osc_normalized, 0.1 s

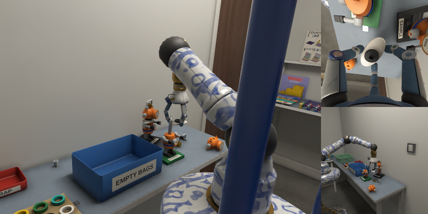R 597 -146 936, -3 -1 -100, 100 -7 -3, 53, tips 0 -36 147, 30 17 146, -29 17 147. Base. Camera -282 422 1305, 85 -45 -28, -46 -89 6

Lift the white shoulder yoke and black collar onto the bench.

[0.030, -0.048, -0.085, -0.002, -0.003, -0.057, 0.46, 0.000, 0.000, 0.000, 0.000, 0.000, 0.000, 0.000, 0.000, 0.000, 0.000, 0.000, 0.000]
